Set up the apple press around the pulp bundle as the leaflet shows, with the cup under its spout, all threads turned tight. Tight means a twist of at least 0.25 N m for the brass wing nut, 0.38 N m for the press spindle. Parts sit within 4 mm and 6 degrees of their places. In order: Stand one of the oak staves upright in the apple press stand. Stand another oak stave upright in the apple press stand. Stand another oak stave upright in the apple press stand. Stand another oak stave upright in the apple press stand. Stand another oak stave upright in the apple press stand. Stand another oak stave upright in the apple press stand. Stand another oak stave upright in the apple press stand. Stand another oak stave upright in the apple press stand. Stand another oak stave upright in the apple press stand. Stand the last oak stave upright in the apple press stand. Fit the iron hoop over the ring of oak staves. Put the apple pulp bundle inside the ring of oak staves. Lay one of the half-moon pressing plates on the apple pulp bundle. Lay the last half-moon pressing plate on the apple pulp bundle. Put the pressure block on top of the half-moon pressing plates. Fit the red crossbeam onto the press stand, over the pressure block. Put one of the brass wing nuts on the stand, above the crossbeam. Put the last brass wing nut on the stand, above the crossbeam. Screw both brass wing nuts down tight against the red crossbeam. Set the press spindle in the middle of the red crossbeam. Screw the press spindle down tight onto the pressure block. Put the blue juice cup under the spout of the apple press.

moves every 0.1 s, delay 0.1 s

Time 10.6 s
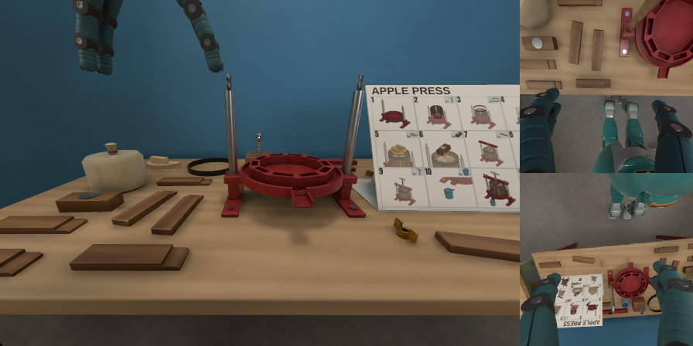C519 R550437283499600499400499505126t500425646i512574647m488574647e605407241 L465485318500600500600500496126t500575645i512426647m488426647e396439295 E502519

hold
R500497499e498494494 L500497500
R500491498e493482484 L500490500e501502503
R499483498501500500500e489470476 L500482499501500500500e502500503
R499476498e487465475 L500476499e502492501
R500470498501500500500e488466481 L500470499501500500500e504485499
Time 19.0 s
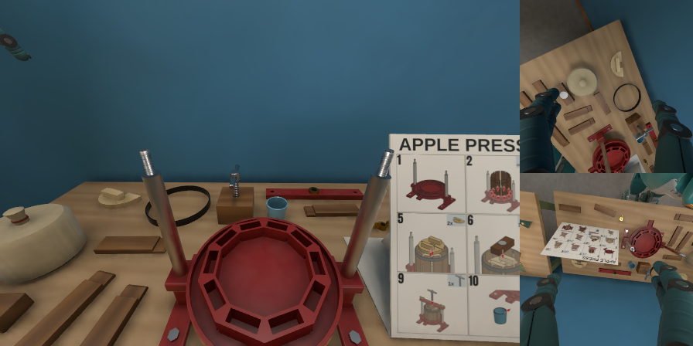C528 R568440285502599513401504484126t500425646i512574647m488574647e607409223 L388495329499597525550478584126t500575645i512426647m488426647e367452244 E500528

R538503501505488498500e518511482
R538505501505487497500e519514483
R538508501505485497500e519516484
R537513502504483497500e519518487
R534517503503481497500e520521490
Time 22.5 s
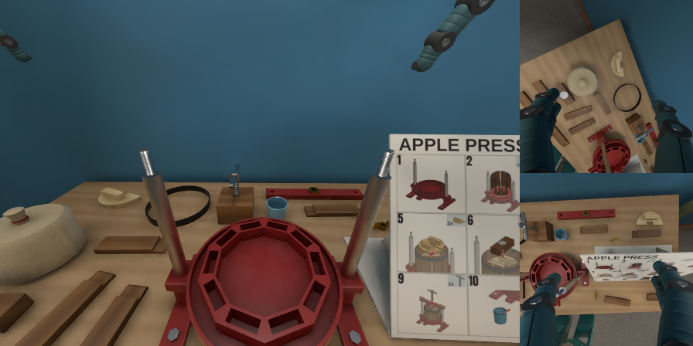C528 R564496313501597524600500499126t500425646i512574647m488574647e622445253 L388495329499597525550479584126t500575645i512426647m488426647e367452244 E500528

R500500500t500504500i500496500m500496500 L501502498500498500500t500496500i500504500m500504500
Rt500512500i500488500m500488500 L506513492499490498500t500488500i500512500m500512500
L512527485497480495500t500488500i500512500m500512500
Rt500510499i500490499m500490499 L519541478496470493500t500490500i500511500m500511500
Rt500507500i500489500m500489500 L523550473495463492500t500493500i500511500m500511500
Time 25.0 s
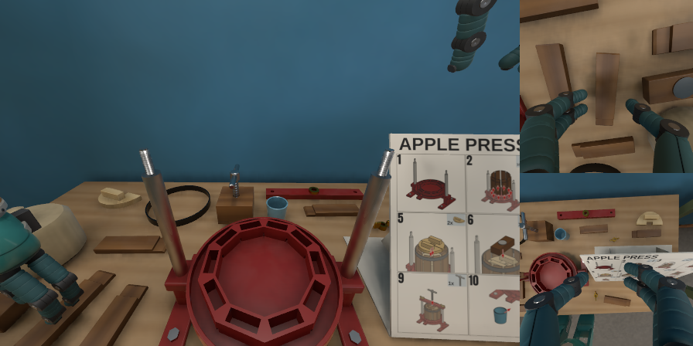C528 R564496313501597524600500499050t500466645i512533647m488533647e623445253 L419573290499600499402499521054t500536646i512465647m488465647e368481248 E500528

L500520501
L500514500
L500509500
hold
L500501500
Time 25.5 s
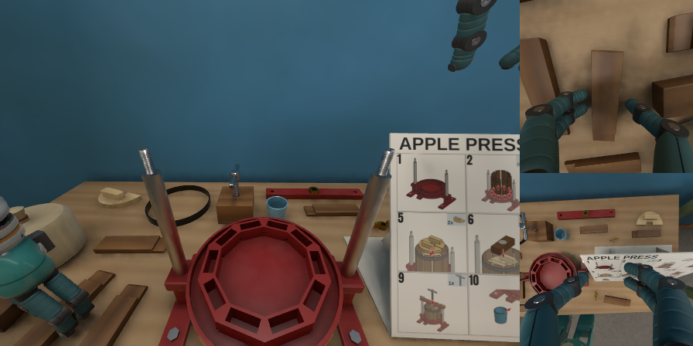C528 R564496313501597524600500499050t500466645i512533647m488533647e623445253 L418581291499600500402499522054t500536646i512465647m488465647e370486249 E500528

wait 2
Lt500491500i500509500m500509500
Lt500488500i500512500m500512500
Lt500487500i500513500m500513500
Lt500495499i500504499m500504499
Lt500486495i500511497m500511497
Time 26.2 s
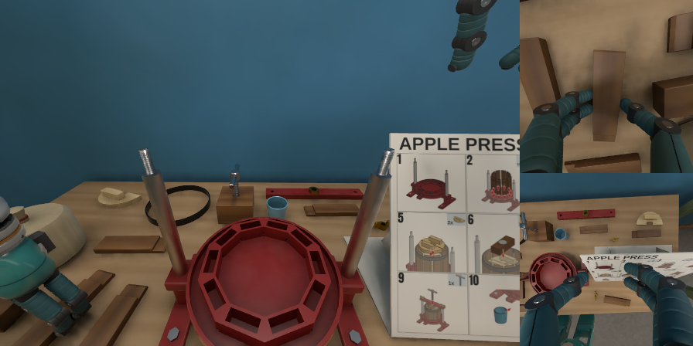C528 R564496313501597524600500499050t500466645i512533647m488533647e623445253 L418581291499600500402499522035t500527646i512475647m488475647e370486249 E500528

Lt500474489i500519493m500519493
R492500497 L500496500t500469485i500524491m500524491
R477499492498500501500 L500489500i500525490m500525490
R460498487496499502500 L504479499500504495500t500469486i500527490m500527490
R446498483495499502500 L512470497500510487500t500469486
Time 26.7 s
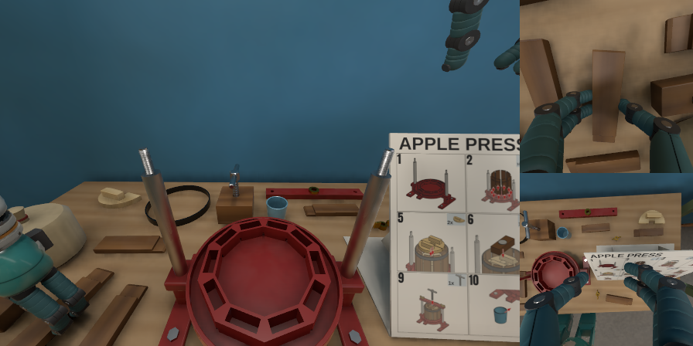C528 R560496311500597523600500499050t500466645i512533647m488533647e621445255 L418579291499600500402499522032t500524645i512475647m488475647e369485249 E500528

R440497480494500502500e466494534 L520461494502517480500
R439497480493500503500e462493533 L529455492505523473500
R440497480493500503500e459494531 L533455491508526469500
R443499481494500502500 L529461492510525469500
R443498481495499503500 L527463493513523469500e492498477
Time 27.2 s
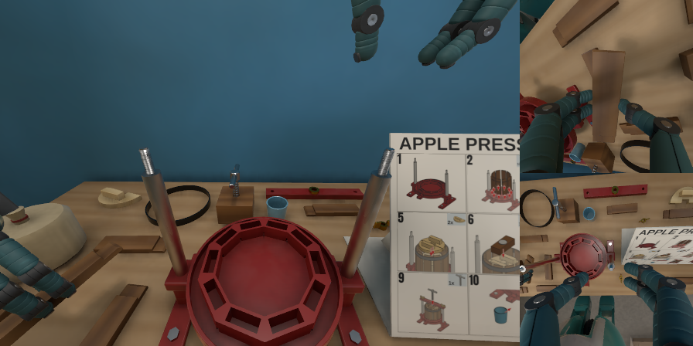C528 R528494301496599511600504499050t500466645i512533647m488533647e602443273 L432558287538592500422532554031t500524645i512475647m488475647e363472239 E500528

R441498481494499503500 L528462493517522468500e493506477
R440497480493499503500 L530460492519520468500
R440497480494500503500 L531459493521517468500
R440499480494500503500 L532461492523515467500
R439498480494499503500 L533459492526512467500
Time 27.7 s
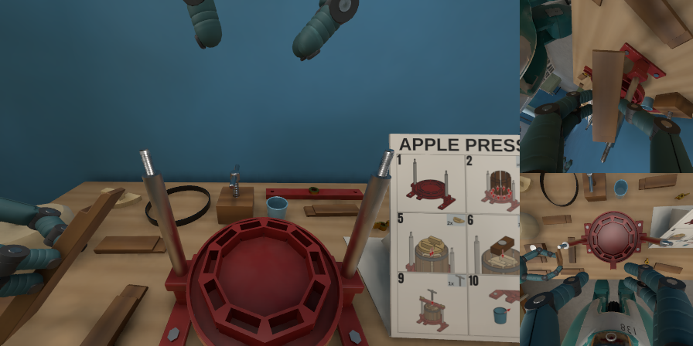C528 R495493290492600500600508499050t500466645i512533647m488533647e575441285 L449535283583556499475539589031t500524645i512475647m488475647e360475228 E500528

R446497482495499503500 L529463493523508471500
R461498487496500502500 L521474495517504479500
R478499493 L513485497510502487500
R492500497499500501500 L506494498504501494500
hold
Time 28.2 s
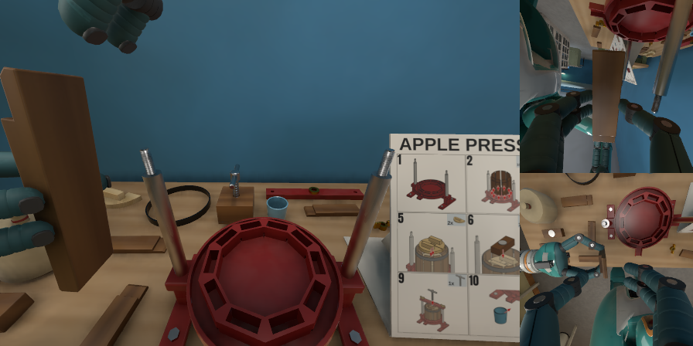C528 R471492282489599492599511499050t500466645i512533647m488533647e552441287 L463518279599515499500510600031t500524645i512475647m488475647e361492223 E500528

R500500500500500501500 L500500500
hold
R500504500t500505500i500495500m500495500
R499511499500500501500
R498519498t500505500i500494500m500494500
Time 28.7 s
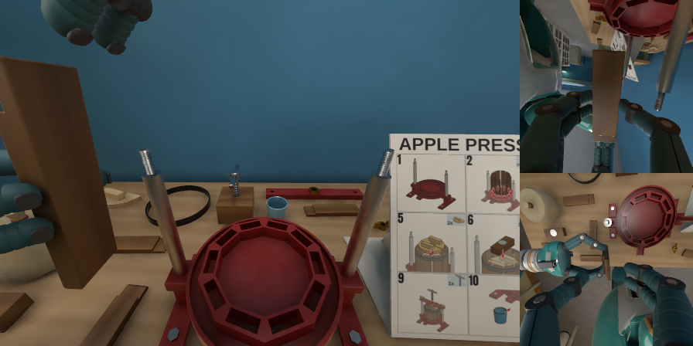C528 R470493281488599492599512499048t500467645i512532647m488532647e552442287 L463518279599513499500509600031t500524645i512475647m488475647e361493223 E500528

R497525497500500501500t500505500i500494500m500494500
R496525497t500505500i500494500m500494500
R497519498t500505500i500494500m500494500
R499511499t500505500i500494500m500494500
R500505500t500505500i500494500m500494500
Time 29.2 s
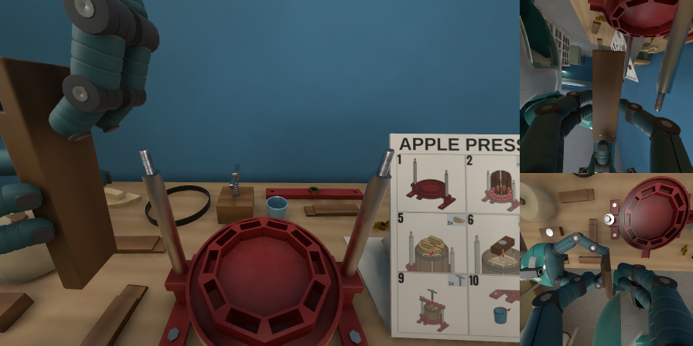C528 R468504280486599491599514499031t500475645i512523647m488523647e551448288 L463518279599513499500509600031t500524645i512475647m488475647e361493223 E500528

R500501500t500505500i500494500m500494500
Rt500505500i500494500m500494500
Rt500505500i500494500m500494500
Rt500505500i500494500m500494500
Rt500505500i500494499m500494499
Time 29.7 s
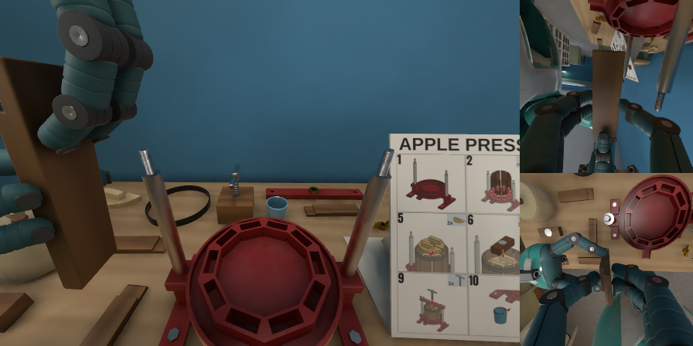C528 R468505280486599491599514499014t500483645i512514647m488514647e551449289 L463518279599513499500509600031t500524645i512475647m488475647e361493223 E500528

Rt500501500i500498499m500498499
Rt500511495i500491496m500491496
Rt500523488i500482491m500482491
Rt500531481i500475487m500475487
Lt500483494i500516495m500516495
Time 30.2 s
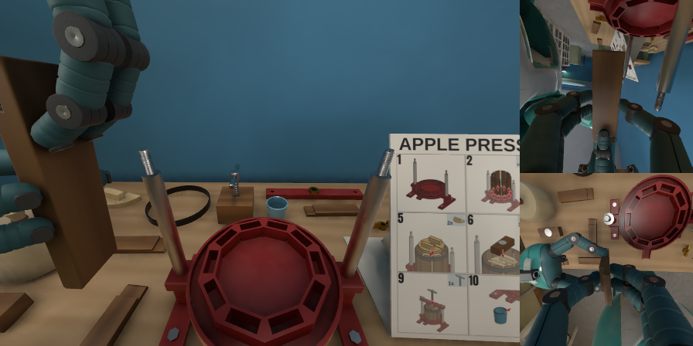C528 R468505280486599491599514499008t500486645i512511646m488512646e551449289 L463518279599513499500509600031t500524645i512475647m488475647e361493223 E500528

Rt500529483 Lt500498500i500502500m500502500
R503501504499504499500 L497500500t500501500i500499500m500499500
R509506510498514498500 L489499500t500502500i500497500m500497500
R518511518497525497500 L480500502501500502500t500502500i500496500m500496500
R525515525496534495500e521499501 L473503506501500505500t500506500i500493500m500493500
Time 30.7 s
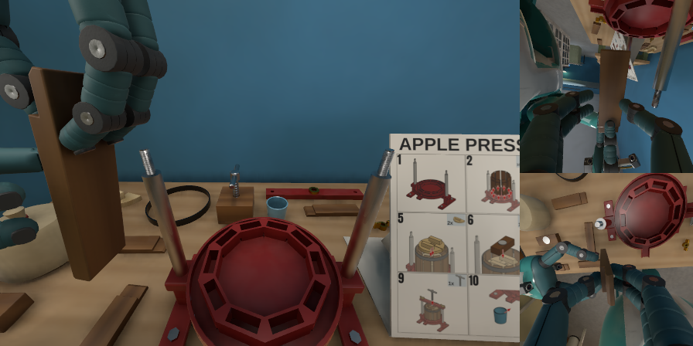C528 R471507283487599491598511484007t500487644i512511646m488512646e553449289 L460517279599513499500509600036t500527645i512473647m488473647e361492222 E500528

R529518528496540494500 L472512515500500512500t500508500i500492500m500492500
R529518528497541494500 L475527528501501523500t500507500
R528517528497541495500 L478536537502501531500
R528518529497541495500 L480536538502501534500i500499500
R529518529498541494500 L481535536501501534500
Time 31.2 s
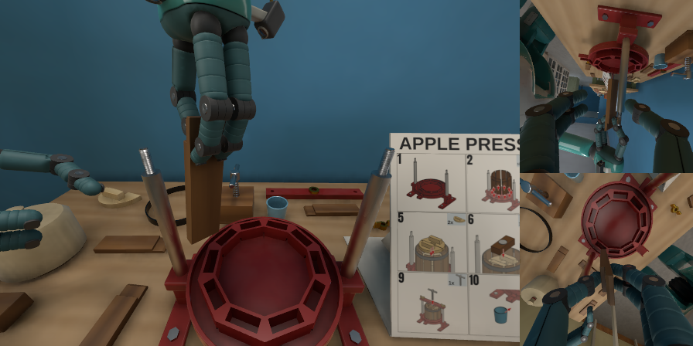C528 R487517298492599492561499421007t500487644i512511646m488512646e564450289 L446530293587550498498506600053t500535645i512465647m488465647e361483228 E500528

R528517527498541494500 L481534536501501534500
R528518528498542495500 L481536537502501535500
R529518529499541495500 L482536537502501535500
R526516525500536495500 L482537537502501535500
R519511518500526496500 L482539538501502535500
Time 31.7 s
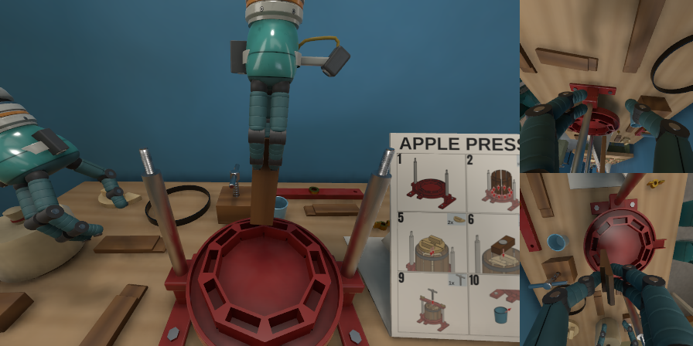C528 R503527313497600493487493401007t500487644i512511646m488512646e571453288 L434551313540592499498503600053t500536645i512465647m488465647e370481250 E500528

R511507511500515498500 L484535533501502531500
R504503505500507499500 L489525524501501522500
L493515513501501513500
L498507504500501506500
L500502500500500502500
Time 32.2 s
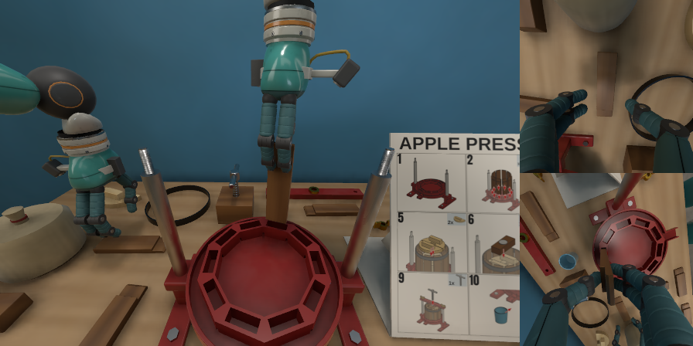C528 R507529318499600494467494406007t500487644i512511646m488512646e573454288 L426565326499600499499501600053t500536645i512465647m488465647e385486268 E500528

hold
hold
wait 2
L500501499
hold
L501501500
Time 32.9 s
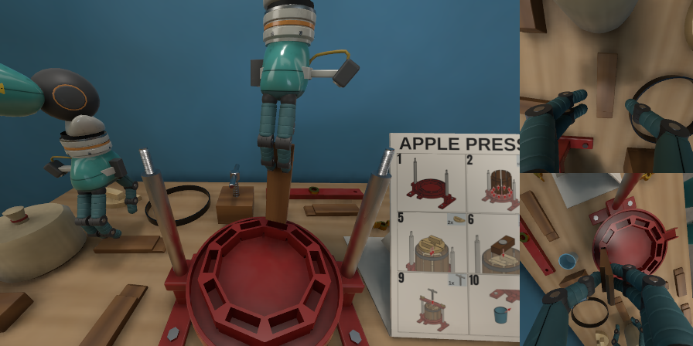C528 R507529317499600494467494406007t500487644i512511646m488512646e573454288 L426565326499600499499501600053t500536645i512465647m488465647e386486269 E500528

hold
L500500500
hold
R501501499 L500507500
R501504498500501500500 L500515499
R501507498 L499522499501499500500
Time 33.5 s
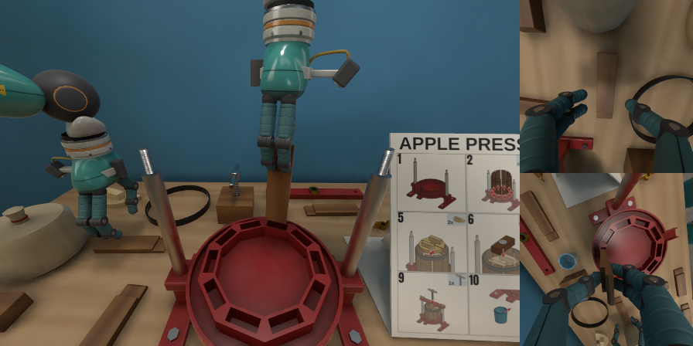C528 R507530317499600494467494406007t500487644i512511646m488512646e573454288 L426566326499600499499501600053t500536645i512465647m488465647e386487269 E500528

R501508499 L499525500
R500508500t500527485i500475487m500475487 L500524499
R500507500 L500519500
R500504500 L500514500
L500509500
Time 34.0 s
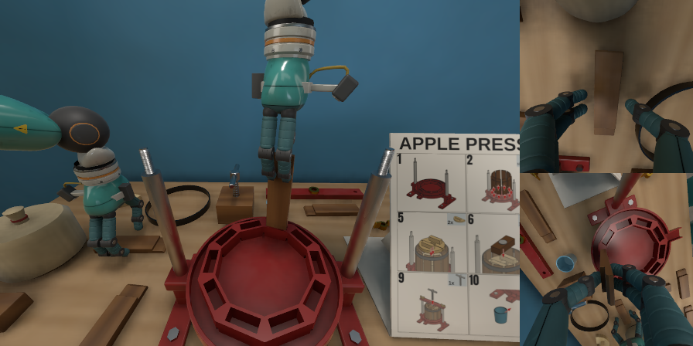C528 R507534317499600494466494406007t500487644i512511646m488512646e573456289 L426578326499600500498500600053t500536645i512465647m488465647e388493269 E500528

L500505500
hold
hold
R500503500 Lt500497500i500504500m500504500
R500506500 Lt500489500i500512500m500512500
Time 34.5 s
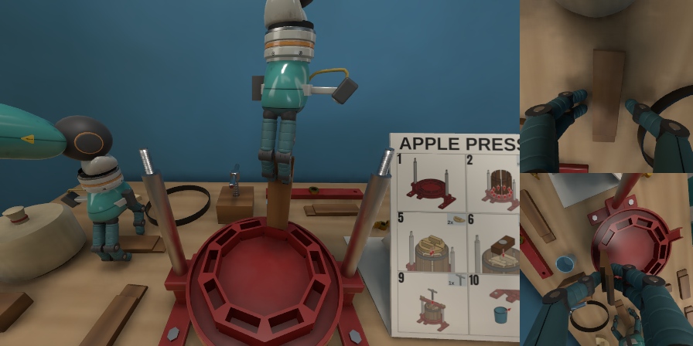C528 R507534317499600494466494406007t500487644i512511646m488512646e573456289 L426581326499600500498500600053t500535645i512465647m488465647e389495269 E500528

R499508501499500500500 Lt500488500i500512500m500512500
R499509501 Lt500489500i500511500m500512500
R499508501499501499500 Lt500493498i500506498m500505498
R500505501 Lt500482493i500515495m500514495
R500502500 Lt500471486i500523491m500522491
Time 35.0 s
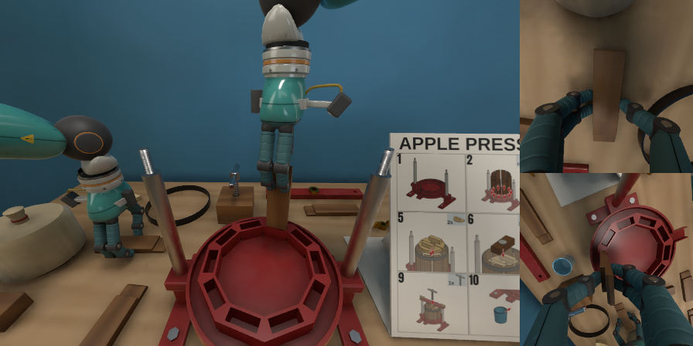C528 R507538317499600492466493406007t500487644i512511646m488512646e572459289 L426581326499600500498500600034t500526646i512475647m488475647e389495269 E500528

Lt500470485i500524490m500523491
Lt500469485i500526490m500525491
hold
Lt500470486
hold
hold
L500499501
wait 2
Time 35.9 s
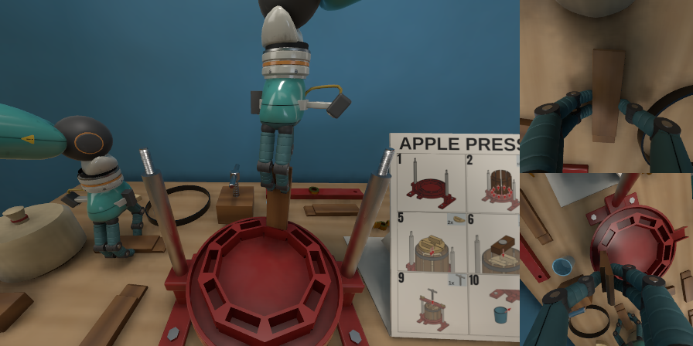C528 R507538317499600493466493406007t500487644i512511646m488512646e572459289 L426581326498600500498500600031t500524644i512476646m488475646e389495269 E500528

hold
Rt500514493i500486494m500487494 L501491500
R500499500t500501500i500499500m500499500 L501482497499500497500
R500492500t500499500i500501500m500501500 L504472484496501486500
R499482501500499500500t500498500i500503500m500503500 L508466469492503473500
R496471500500496501500t500497499i500503499m500503499e499482497 L510463459490504463500
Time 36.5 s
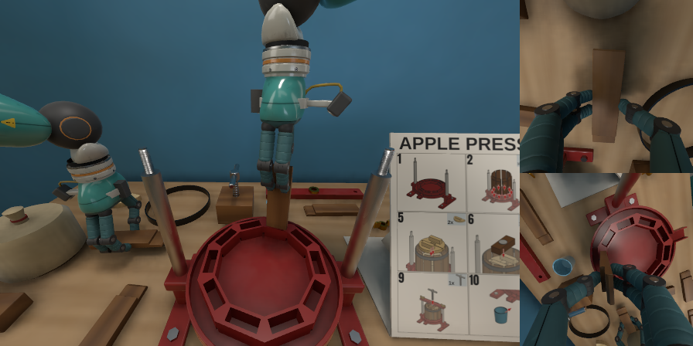C528 R507537317499600492466493406011t500485645i512513647m488513647e572458289 L427574323508600497499503600031t500524644i512476646m488475646e384491266 E500528

R491464497500492501500t500492500i500510500m500509500 L513464453490504456500
R478460489500480503500t500483501i500517500m500517500 L514464452490504453500
R465461481500468505500t500486501i500516500 L515465452490504453500
R458463477501462506500i500510500m500510500 L515464452491503452500
R455468474501461506500 L515466453492502454500
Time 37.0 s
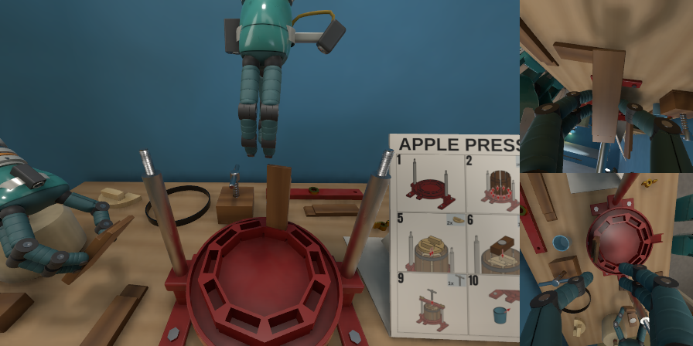C528 R497518313497600492495492400040t500470645i512528647m488528647e567449288 L436553298574564479515516598031t500524644i512476646m488475646e369493244 E500528

R453479473501462506500 L512474464494501464500
R452489472502462506500t500499500 L508483476496501476500
R451499471503462507500 L504491488498501487500
R450505469503461507500
R451511468504462507500
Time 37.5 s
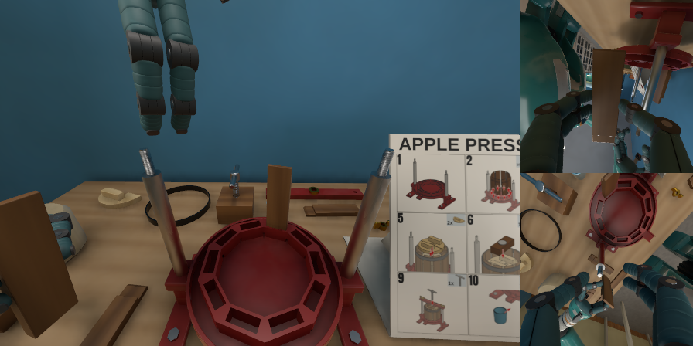C528 R471508298491599491564499423047t500467645i512532647m488532647e550448288 L442540281595513473526513596031t500524644i512476646m488475646e368503232 E500528

R453514467504464507500
R465514473503472505500
R479512481502482503500
R490507491501491502500
hold
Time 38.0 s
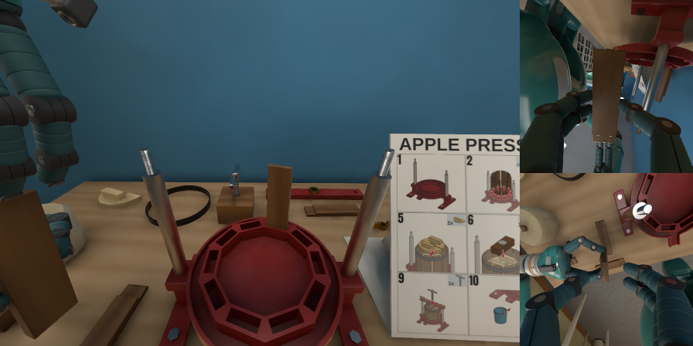C528 R450515283487599490595510471048t500467645i512532647m488532647e533454286 L442540281595512473526513596031t500524644i512476646m488475646e368503232 E500528

hold
R501500500
R500501500t500504500i500496500m500496500
R499507500t500505500i500495500m500495500
R498515500t500505500i500495500m500495500
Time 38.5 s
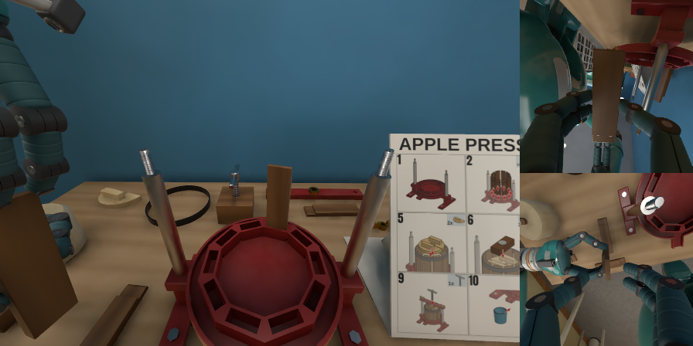C528 R449516282486599490596511473046t500468645i512531647m488531647e532455286 L442540281595512473526513596031t500524644i512476646m488475646e368503232 E500528

R497523499500499500500t500505500i500495500m500495500
R496526498t500505500i500495500m500495500
R497521498t500505500i500495500m500495500
R498513499t500505500i500495500m500495500
R499506499t500505500i500495500m500495500
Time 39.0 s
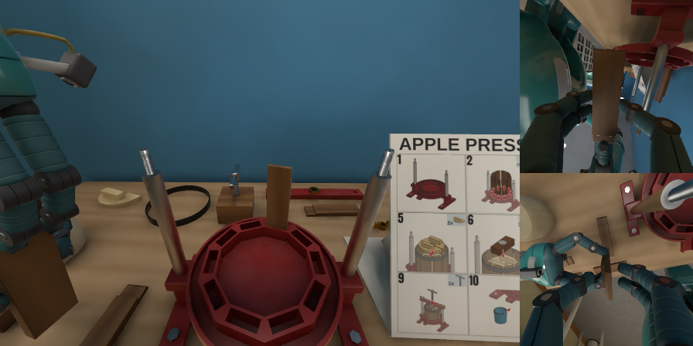C528 R448526281486599490596511474030t500476645i512523647m488523647e530461286 L442540281595512473526513596031t500524644i512476646m488475646e368503232 E500528

Rt500505500i500495500m500495500
Rt500505500i500495500m500495500
Rt500505500i500495500m500495500
Rt500505500i500495500m500495500
Rt500505500i500495500m500495500 Li500527489m500526490
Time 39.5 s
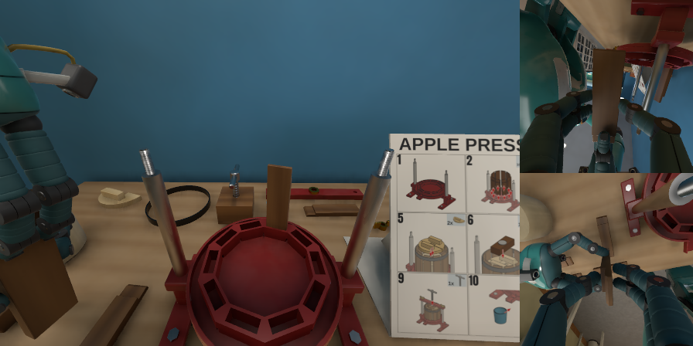C528 R447528281486599490596511474015t500483645i512516647m488516647e530462286 L442540281595512473526513596031t500524644i512476646m488475646e368503232 E500528

Rt500500501i500494500m500495500
Rt500506498i500495498m500495498
R500501500t500518491i500487494m500487494
Rt500529483i500479489m500479489
Rt500531481i500477488m500477488
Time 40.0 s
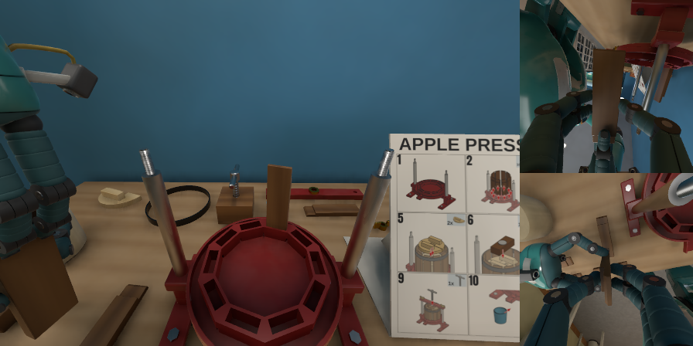C528 R447528281486599490596511474009t500486646i512512647m488512647e530462286 L442540281595512473526513596031t500524644i512476646m488475646e368503232 E500528

Ri500476488m500476488
L500500500500499500500t500484495i500514496m500513496
Lt500499500i500501500m500501500
R507496499500503499500 L495500501t500501500i500499500m500499500
R520489498500508498500 L487499503t500502500i500497500m500498500
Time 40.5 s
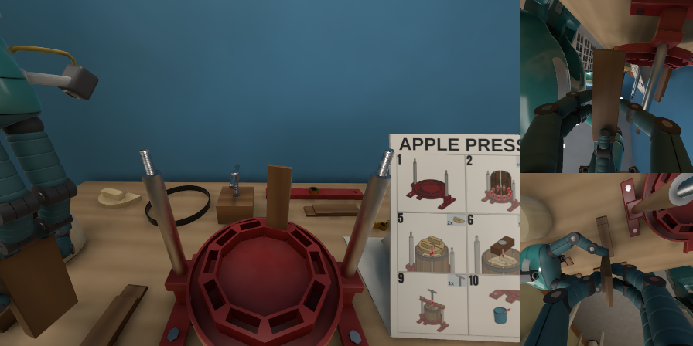C528 R447528281486599490596511474007t500487645i512512646m488512646e530462286 L442540281596512473525513596033t500525645i512475647m488475646e367503231 E500528

R534482497499514497500 L476500505501500503500t500503500i500497500m500497500
R543479497498519496500 L465502504502501509500t500509500i500491500m500491500
R544479499498521495500 L454509500503500519500
R541480501498522494500 L444517494505499530500t500506500
R543486511498522494500 L441522490507499537500
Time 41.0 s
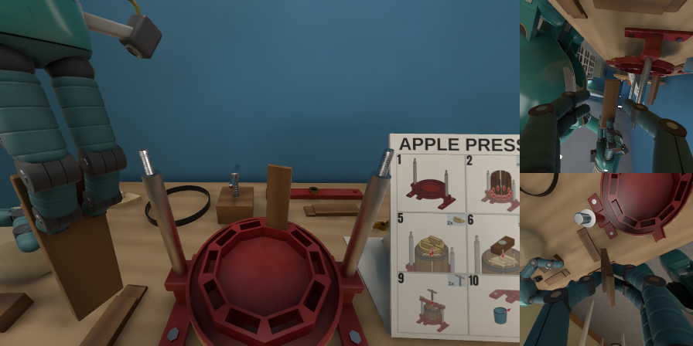C528 R466519280490599492586505448007t500488644i512512646m488512646e546453289 L426542283593527474523514596048t500533645i512468647m488468646e364496230 E500528

R550493529499522494500 L445521489508498540500
R547504544499522494500 L449520490508498540500
R533516552499522495500 L448521490508498540500
R520524553500522495500 L446524490509497539500
R515526551501522494500 L444525489509497539500
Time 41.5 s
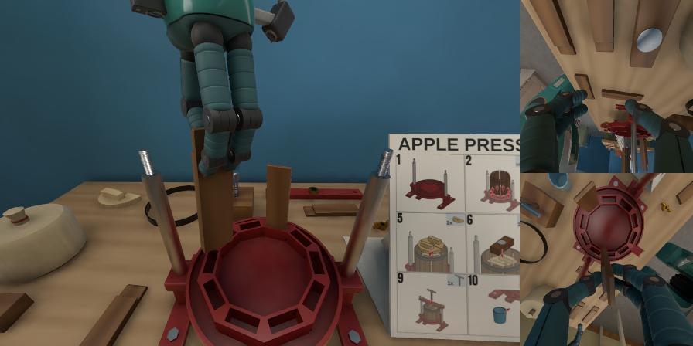C528 R488519297496600492557496418007t500488644i512512646m488512646e564451289 L395555277550585485509512599053t500535645i512465647m488465646e358469222 E500528

R511522542501519495500e490509502 L452521491508497534500
R508516530501513497500 L467514495507498524500
R504509518501508499500 L481508497504499514500
R501504507501503499500 L492503498
hold
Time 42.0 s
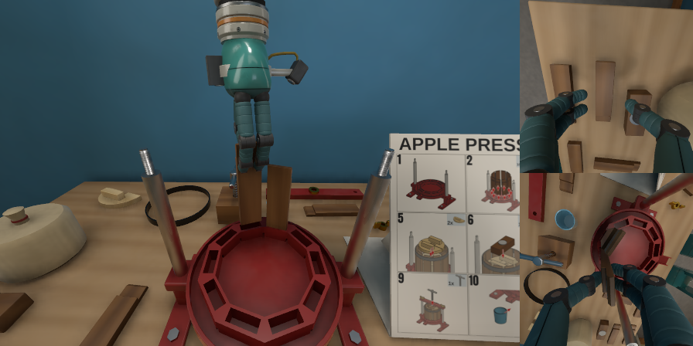C528 R495529317502600493529493405007t500488644i512512646m488512646e561457290 L372564274501600499501501600053t500535645i512465647m488465646e358460218 E500528

hold
hold
R499502500 L500508499
R499505501t500529483i500475487 L500517498500500501500
R499508501 L499524498
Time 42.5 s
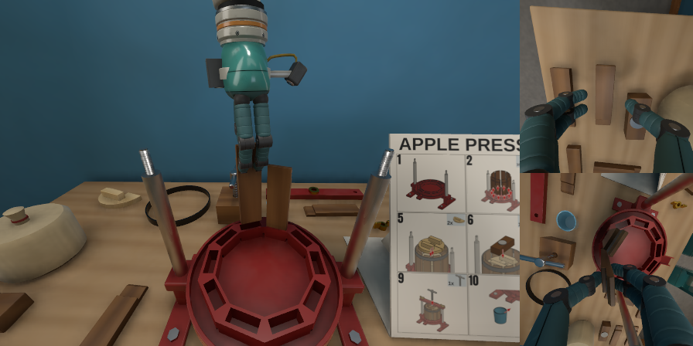C528 R494530318502600494529493404007t500488644i512512646m488512646e560457290 L371566274500600499501501600053t500535645i512465647m488465646e358461218 E500528

R499509500 L498526498
R500508500 L499524498
R500507500 L500520499
R500504500 L501515500
L500510500
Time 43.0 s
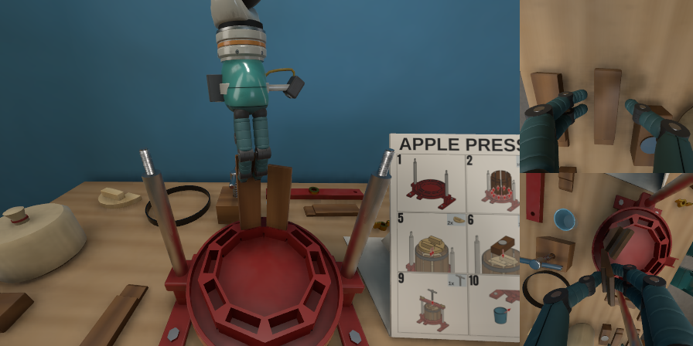C528 R494534318502600494529493404007t500488644i512512646m488512646e559459290 L371578273499600499501501600053t500535645i512465647m488465646e358472219 E500528

hold
L500501499
L500501499501500500500
hold
L500501500
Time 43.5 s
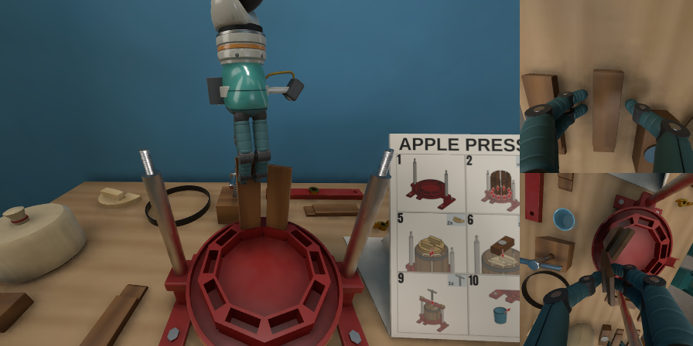C528 R494534318502600494529493404007t500488644i512512646m488512646e559459290 L371581273499600499501501600053t500535645i512466646m488465646e358474219 E500528

Lt500496500i500504500m500504500
R500503500 Lt500489500i500512500m500512500
R500506500 Lt500489500
R500508500500500501500 Lt500490500i500512500m500511500
R500509500 Lt500494499i500505499m500505499
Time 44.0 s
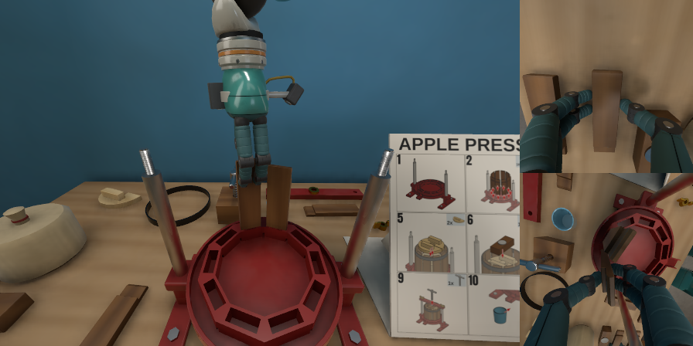C528 R494536318502600494529493404007t500488644i512512646m488512646e559460291 L371581272499600499501501600035t500526645i512474647m488474646e358473219 E500528

R501508500 Lt500482494i500513496m500513496
R500505500501500500500 Lt500471487i500522492m500522492
Lt500469485i500524491m500523491
R500502499 Lt500468485i500526491m500525491
hold
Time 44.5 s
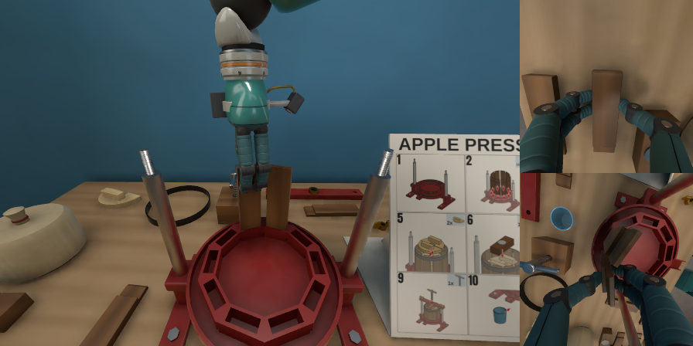C528 R494539318501600495529495404007t500488644i512512646m488512646e560462291 L371581273499600499501501600031t500524645i512475646m488475646e358474219 E500528

Lt500469486
Rt500522489i500481491m500481491 L500500501
Rt500508497i500493498m500493498 L500494501
R500500500t500499500i500501500m500501500 L502486501500500499500
R500493500t500498500i500502500m500502500 L512480502499498492500
R499483500t500497500i500503500m500503500 L524477503497497483500
R496472498499497501500t500497500i500504500m500504500 L537476505495496474500
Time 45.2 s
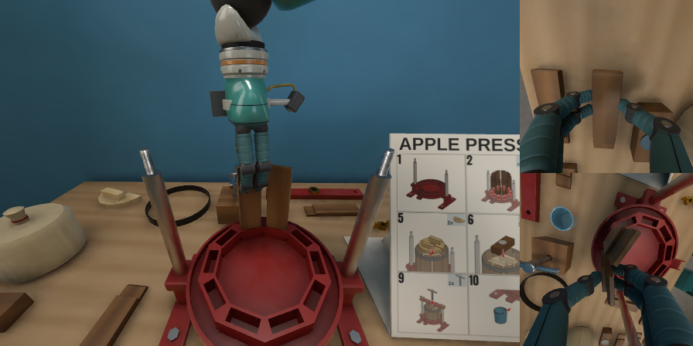C528 R494537318501600495529494404012t500485645i512514647m488514647e560461291 L373576273504600499500501600031t500524645i512475646m488475646e358469219 E500528

R491466494498494502500t500488500i500512500m500512500 L547478506494495468500
R479464483497486505500t500484501i500516500m500516500 L550481506493495465500
R467464471496477507500 L547482506492495464500i500528489m500521492
R462466466495473509500 L547482506492495464500
R461469466496473510500t500497500 L548482506492496465500
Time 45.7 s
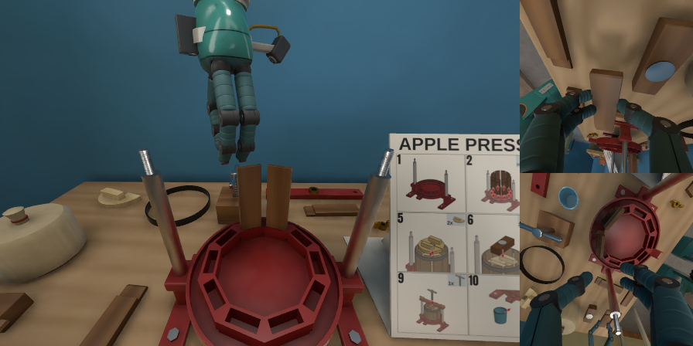C528 R485520310496599490549494413042t500470646i512529647m488529647e557453290 L398564275558581490496515599029t500522644i512474647m488478646e358476220 E500528

R459477467496473511500 L550483506491497465500
R456485468497474511500 L549483506491498467500
R451500470498474512500 L538487505492498474500
R448514474498474513500 L524491503495499483500
R450526483499474513500 L512496501498500492500
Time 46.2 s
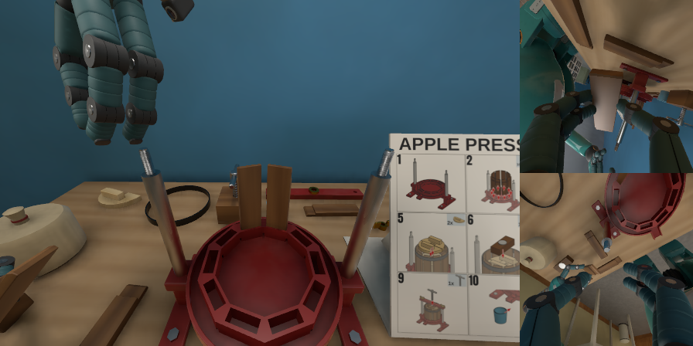C528 R461509292483596479586504449047t500467646i512532647m488532647e544454289 L424554278594531486504531595029t500522644i512474647m488478646e363497224 E500528

R455532492500476513500
R468529497500482511500
R480521501501489508500
R491511502501495504500
hold
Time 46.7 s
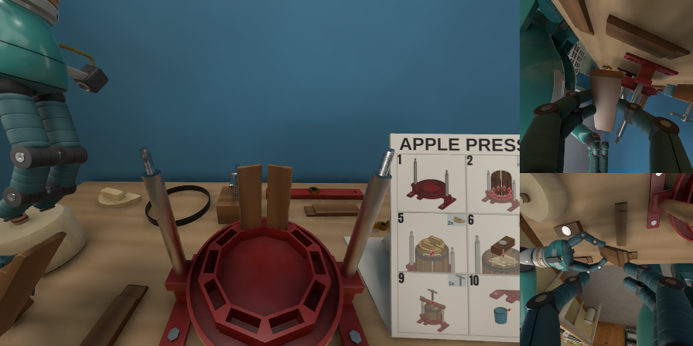C528 R440523287474592470596522484047t500467646i512532647m488532647e528468285 L428553279596524485506532594029t500522644i512474647m488478646e364500224 E500528

hold
R501500500500500500500
R500500500
R503492501502500499500 L501494501501500495500
R509479502505500498500 L502484503503502488500
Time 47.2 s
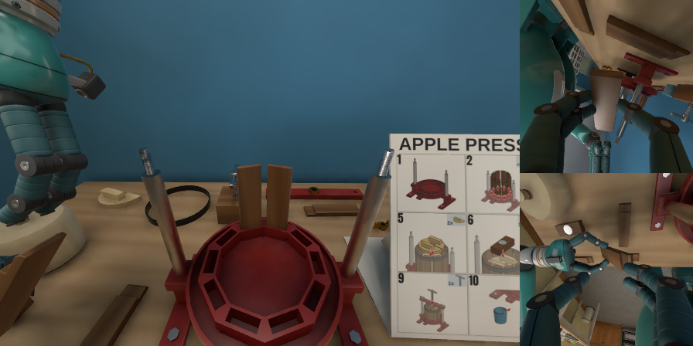C528 R439524287474592470596523486047t500467646i512532647m488532647e527469285 L428552279596523485507532594029t500522644i512474647m488478646e364500224 E500528

R511464497509500497500 L502474506505503481500
R507453487512500495500 L503465508507503474500
R499457485511500495500 L503466507507502474500
R490473493508500496500 L503475505506501481500
R489488500505500497500 L502486504503500488500
